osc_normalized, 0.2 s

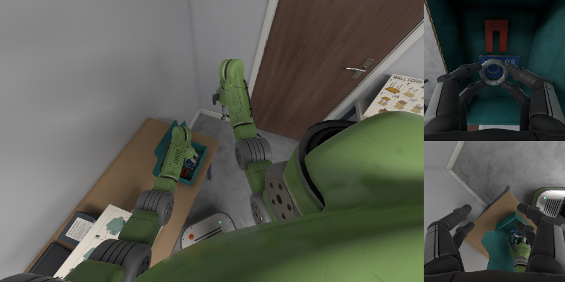R 581 -300 286, 21 0 -98, -98 0 -21, 80, tips 19 -48 147, 18 48 146, -18 48 146, -18 -48 146. L 490 -57 54, -1 0 -100, 72 70 0, 42, tips 18 28 146, 18 -30 147, -18 -23 146, -18 21 146. Base. Camera 96 -29 863, 48 -21 -85, -41 -91 0

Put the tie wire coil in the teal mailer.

[0.000, 0.000, 0.000, 0.000, 0.000, 0.000, -0.27, 0.000, 0.000, 0.000, 0.000, 0.000, 0.000, 0.000, 0.000, 0.000, 0.000, 0.000, 0.000, 0.001, 0.002, -0.082, 0.000, 0.000, 0.000, 0.56, 0.000, 0.000, 0.000, 0.000, 0.000, 0.000, 0.000, 0.000, 0.000, 0.000, 0.000, 0.000, 0.000, 0.000, 0.000]
